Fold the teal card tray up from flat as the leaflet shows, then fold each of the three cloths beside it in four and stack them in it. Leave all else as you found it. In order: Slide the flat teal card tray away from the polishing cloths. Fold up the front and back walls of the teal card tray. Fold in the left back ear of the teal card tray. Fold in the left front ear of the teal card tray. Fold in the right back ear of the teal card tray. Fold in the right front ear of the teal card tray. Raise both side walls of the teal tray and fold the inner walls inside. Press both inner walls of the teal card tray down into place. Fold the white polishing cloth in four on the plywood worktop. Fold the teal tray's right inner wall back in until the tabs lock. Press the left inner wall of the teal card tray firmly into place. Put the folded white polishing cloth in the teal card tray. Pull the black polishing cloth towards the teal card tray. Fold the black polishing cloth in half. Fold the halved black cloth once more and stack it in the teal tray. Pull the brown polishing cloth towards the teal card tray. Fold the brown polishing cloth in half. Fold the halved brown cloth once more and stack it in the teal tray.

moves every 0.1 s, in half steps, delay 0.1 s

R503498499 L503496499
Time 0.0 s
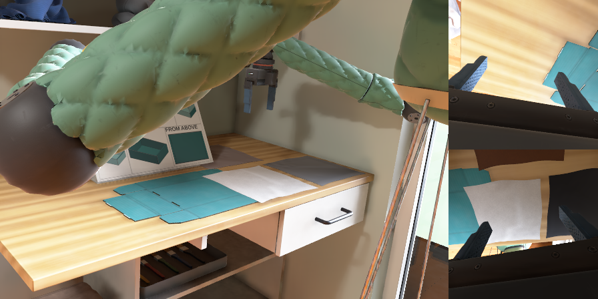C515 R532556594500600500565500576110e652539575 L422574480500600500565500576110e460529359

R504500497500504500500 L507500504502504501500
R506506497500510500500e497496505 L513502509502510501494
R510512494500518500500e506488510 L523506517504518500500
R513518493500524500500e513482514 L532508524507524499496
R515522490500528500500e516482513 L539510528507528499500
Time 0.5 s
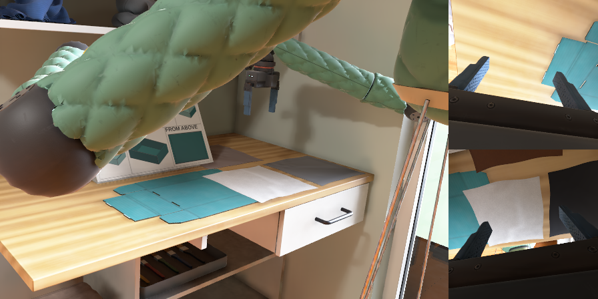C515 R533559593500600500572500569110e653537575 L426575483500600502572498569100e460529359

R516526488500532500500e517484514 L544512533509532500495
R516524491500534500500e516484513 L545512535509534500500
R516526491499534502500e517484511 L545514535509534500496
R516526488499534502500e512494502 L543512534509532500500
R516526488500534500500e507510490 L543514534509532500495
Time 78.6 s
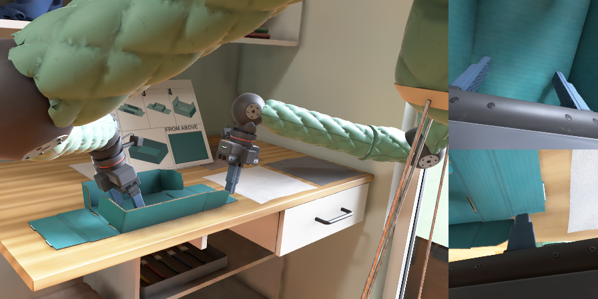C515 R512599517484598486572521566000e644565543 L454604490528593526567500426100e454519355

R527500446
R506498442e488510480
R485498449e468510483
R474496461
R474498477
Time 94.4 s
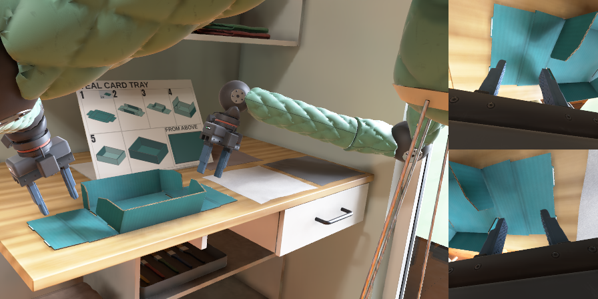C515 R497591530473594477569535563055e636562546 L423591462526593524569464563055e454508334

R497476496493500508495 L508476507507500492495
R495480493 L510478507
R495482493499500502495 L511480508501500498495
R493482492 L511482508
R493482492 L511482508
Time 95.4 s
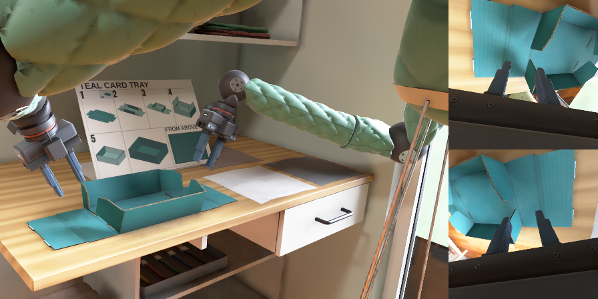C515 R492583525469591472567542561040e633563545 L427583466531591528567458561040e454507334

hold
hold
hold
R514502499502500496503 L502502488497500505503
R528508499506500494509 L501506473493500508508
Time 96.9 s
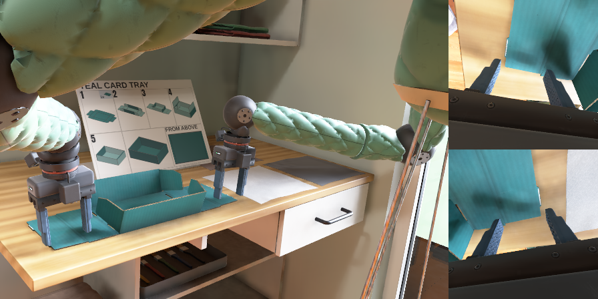C515 R511603519495600495574507567070e638563544 L432603447505600505574493567070e457507327

R503510499 L504510502
R501502498
L503496499
hold
hold
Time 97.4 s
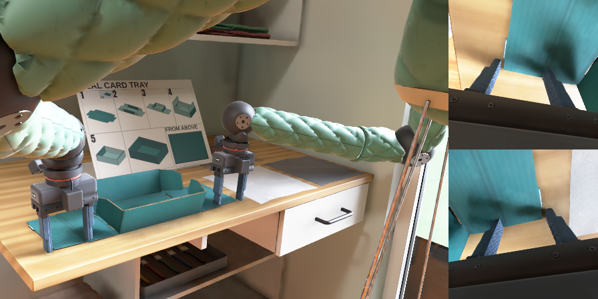C515 R511605519495600496574506567070e638564544 L432605447504600504574494567070e457508328

hold
R499498497 L505496503
R496498495 L508496507
R495498493 L510496507
R497498494 L509498505
R501498494 L507496499
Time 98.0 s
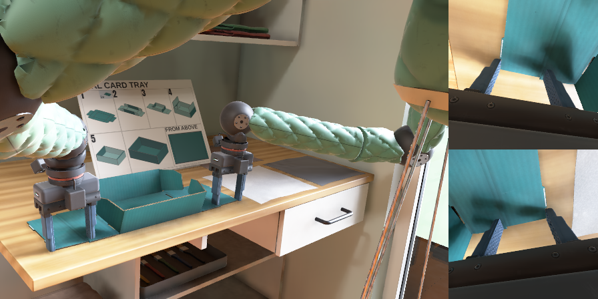C515 R510605518496600496574506567071e636564543 L433605448504600504574494567070e457508329

R505496491499500502500 L512496495501500498500
R512496486 L516496491
R517496482 L521496486
R520496475 L526494482
R525498470 L529496475
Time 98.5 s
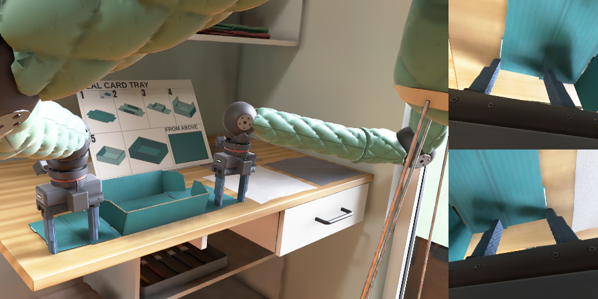C515 R512605515495600496574506567071e638565542 L436605445504600504574494567071e457507327

R528498470 L530496473
R529496468e515502494 L533496472
R530498466 L536498472
R529498468 L534498471
R529500468 L533498472
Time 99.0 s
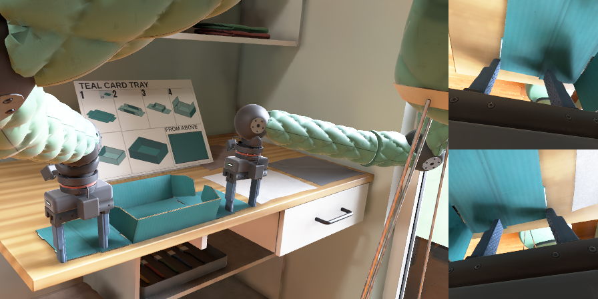C515 R520605507495600496574506567071e643566540 L443605437504600504574494567071e460504320

R529498468 L533498472
R526498473 L530496478
R522498476 L527496480
R517498482 L522498485
R512498486 L517500489
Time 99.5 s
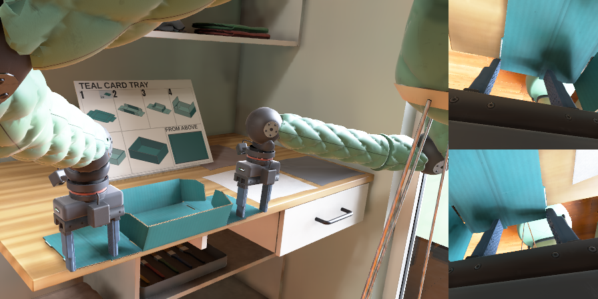C515 R526605501495600496574506567071e649567538 L449605430504600504574494567071e462500314

R507498492
hold
L505496503
hold
L506496501503500499500
R505496503495500504500 L501496498505500496500
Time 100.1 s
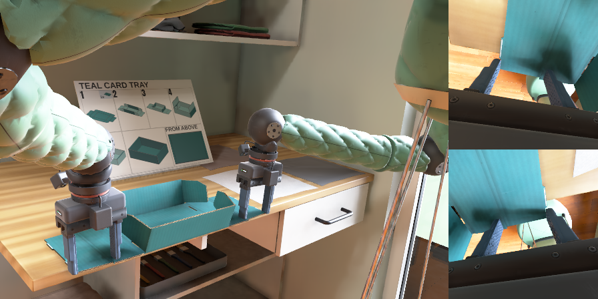C515 R527605500495600496574506567071e650567537 L450605429504600504574494567071e462499312

R509496505493500508497 L496494495508500493497
R510496507489500512500 L496494495510500490500
R508496507486500517496 L497494496515500485494
R507498504483500518500 L497498496516500484500
R505500503483500518496 L497500496516500484496
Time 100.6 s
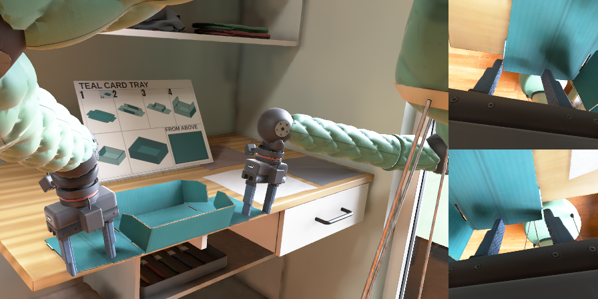C515 R528605501485598487572519566064e657567538 L449605428514598513572481566064e463497310

R504502502484500516500 L501500498516500484500
R502502501488500514500 L503500499512500486500
R499500497493500508500 L505500503507500492500
R497500496 L507500504
R498498495 L507498504
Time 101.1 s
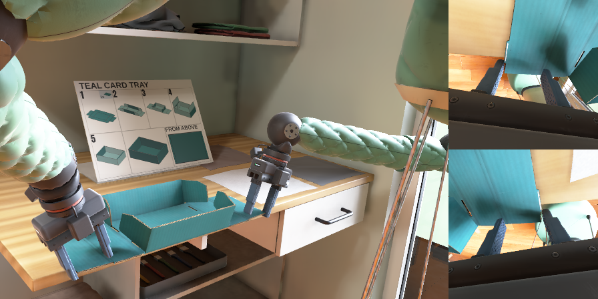C515 R528606501475594477569534563060e666566537 L449606428525594523569466564060e464496307

R497496496 L507496504
R499494497 L507492504
R499492497 L507490504
R500488496 L505486503
R500484496 L505484503
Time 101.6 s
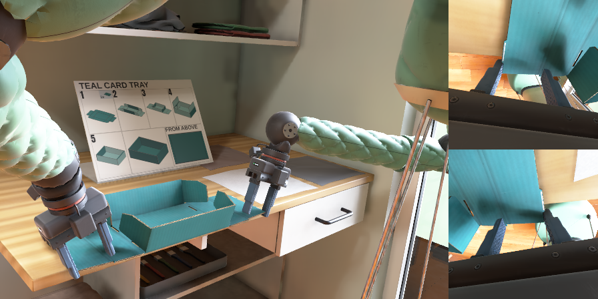C515 R527605500475594478570533564061e665566536 L450605429525594522569467564061e464496307

R500482496 L507482504
R497480496 L507480504
R496480498 L505480507
R494480499 L504480509
R490482501 L502480513
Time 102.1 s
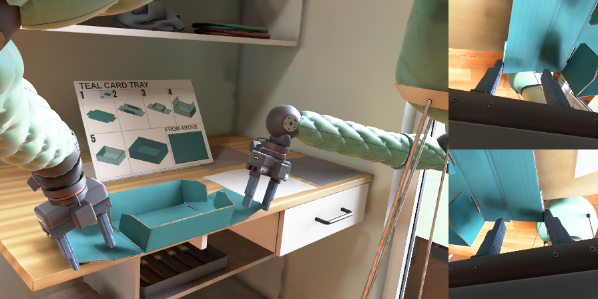C515 R527601500475594478570533564061e664566537 L450601429524594522569467564061e464494307

R489482503e479498509 L502482513
R489484503 L501484514
R492486502 L502486513
R496492500 L501490510
hold
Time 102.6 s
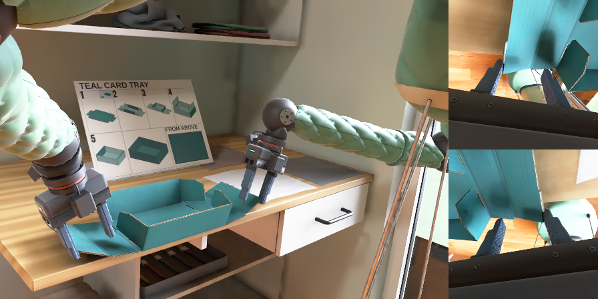C515 R525597501475594478570533564061e661565539 L449597432524594522569467564061e463493307

hold
hold
R496494500 L503494506
R489488503 L500488513
R482484508 L496484520
R477480513499500502495 L492480527501500498495e489510521
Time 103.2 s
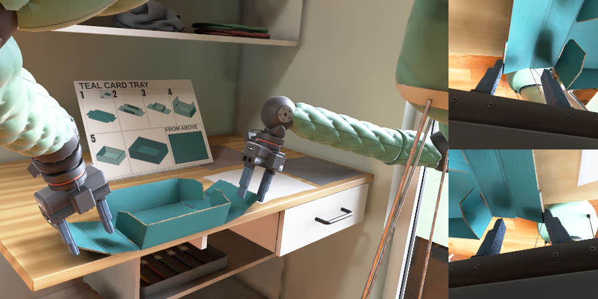C515 R523596502475594478570533564061e659565539 L448596433525594522569467564061e462494308

R473478517 L488476530e487510525
R473478517499500502492 L487474532502500501491e488512526
R472476519 L489476533e488514526
R473476517499500502495 L489476533500500500495
R474476515 L490478531
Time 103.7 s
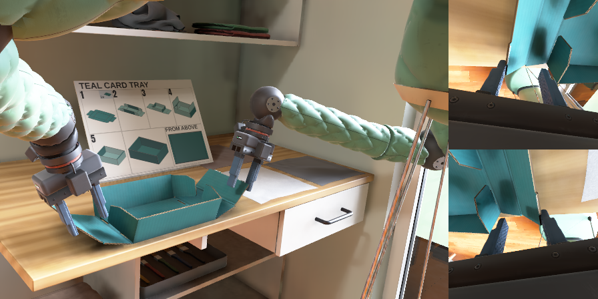C515 R516591507475594477569534563048e652565542 L444591441525594523569466564048e460495313

R472476514500500500497 L492476532500500500497
R473480513 L495478531
R475482509 L495480529
R477480506 L499480527
R481482501 L504482522
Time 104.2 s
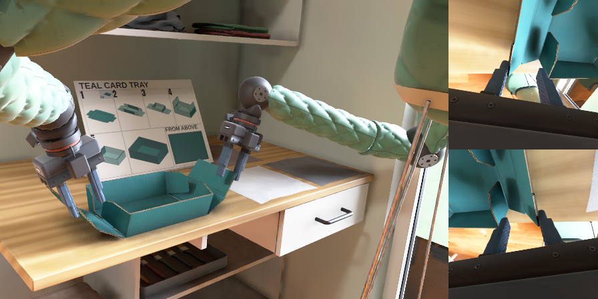C515 R508586510475594477570534563046e644564543 L441586449525594523569466564045e457498318

R487488500 L505486516
R492490498 L505490512
R496494498
hold
hold
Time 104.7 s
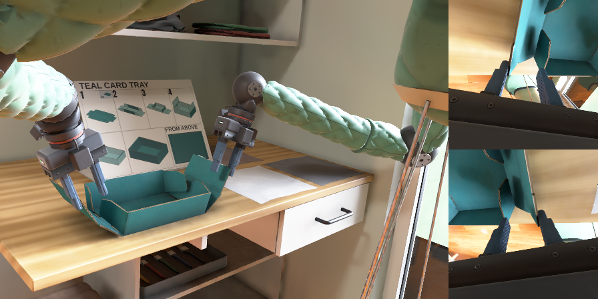C515 R505584510475594477570534563046e639564543 L442584452525594523569466564045e457499321

R509504505 L497502496500500500503
R515510510499500502506 L493510492500500500507
R518518517 L489520487
R522524519500500500511 L486526483502500501504
R522532519 L484532483
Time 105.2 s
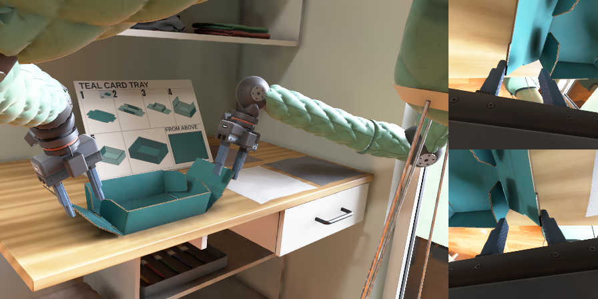C515 R508588513475594477569534563057e644564544 L439588450525594523569466564057e457499320

R524538520500500500503 L481536481500500500503
R522538526 L479534484
R518534530 L474530488
R503524533 L472522505
R487516536 L468514521
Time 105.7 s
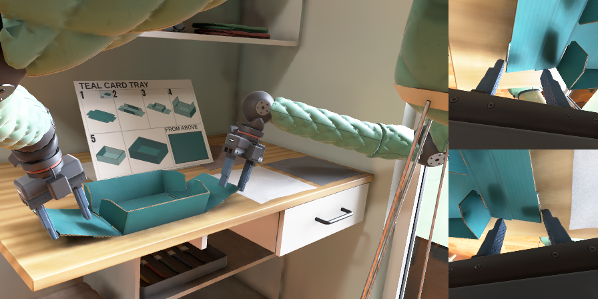C515 R512597520475594477569534563060e651563545 L432597447525594523569466564060e458503321

R473508538 L466508534
R468504535 L468502535
R468500530 L475500534
R473498524 L480498528
R481496519 L487496525
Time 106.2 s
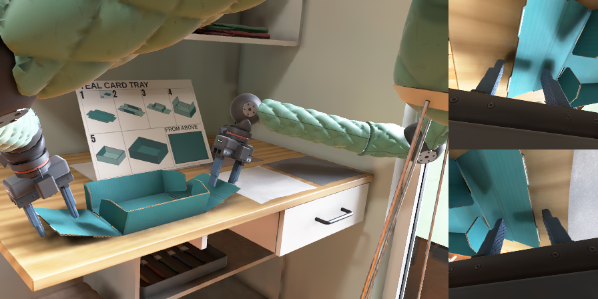C515 R505599528475594477569534563060e645562547 L425599455525594523569466564060e456507329

R488496514 L493494517
R494498506 L498496508e493504521
hold
L502496501
hold
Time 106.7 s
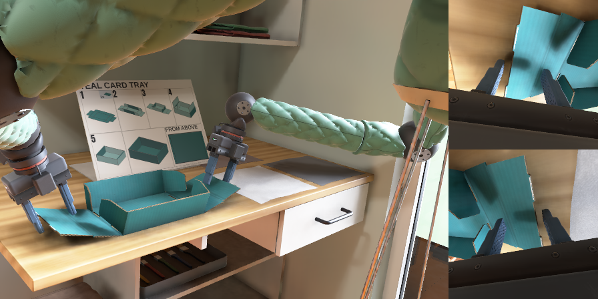C515 R502599530475594477569534563060e642562548 L423599457525594523569466564060e455508333

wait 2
R498498499 L506496506
R493496496 L508496511
R490496493 L509496512
R490494490 L510494510500500500497
R493486492 L512484507500500500497
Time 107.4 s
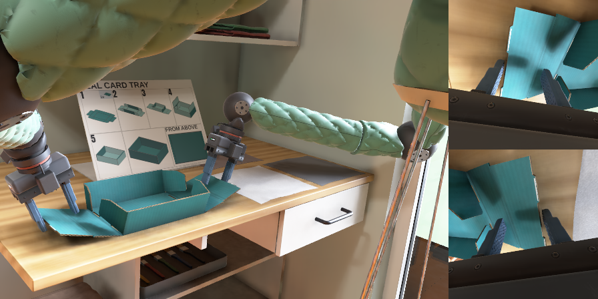C515 R500599529475594477569534563060e640562547 L424599459525594523569466564060e455509334

R495476493502500501494 L512476507
R494472490 L511472508500500500495
R492470489499500502490 L513468509500500500492
R491468488 L515466510
R491470488500500500495 L517470511501500498496
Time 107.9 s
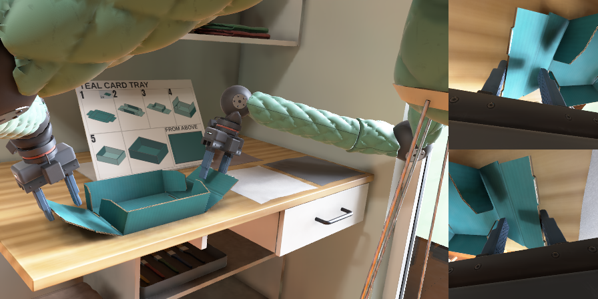C515 R498594527475594477569534564051e637562547 L426594461524594523569466564050e454507334

R491470488 L517470514
R489472487500500500496 L517472514500500500496
R485474485 L519474515
R484474483e465494502 L523474517500500500497
R480468478 L527466521
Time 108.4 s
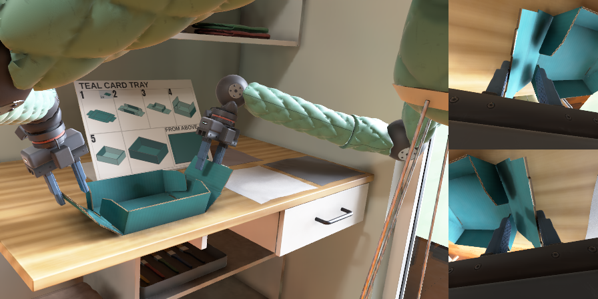C515 R494587524475594477569534563042e632561547 L429587465525594523569466564043e453506334

R475462475 L529460527
R475466475 L529466527
R477476476500500500497 L529478522
R478486477 L529486522
R478488477 L527488521
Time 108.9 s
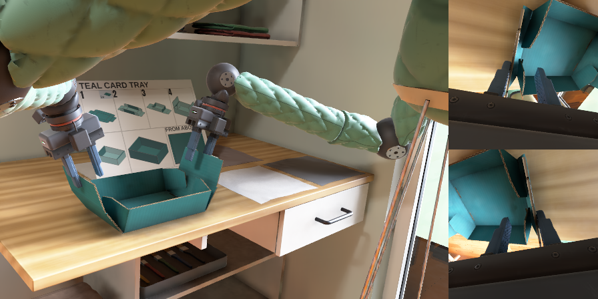C515 R488580518475594477569534564042e623560546 L436580471525594523569466564040e452506337

R477490476 L530490525
R477492476 L530492525
R480496478 L526494523e495510527
R483498482 L522496519
R487498486 L517496514
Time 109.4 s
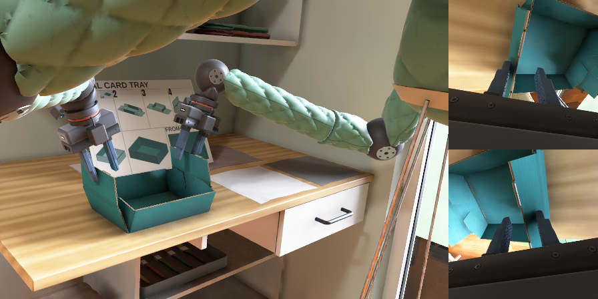C515 R481578512475594477569534564040e615561543 L443578477525594523569466564040e452508341

R492496489 L516498509
R497496494 L511498506
hold
hold
hold
